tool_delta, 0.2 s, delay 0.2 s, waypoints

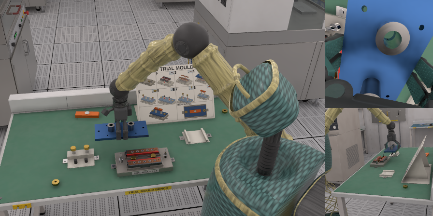R -160 1005 1295, -1 100 0, -16 0 99, 110. Base. Camera 1122, 2 56 83, 100 -3 0

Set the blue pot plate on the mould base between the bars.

R431428499501500504490 B500500501
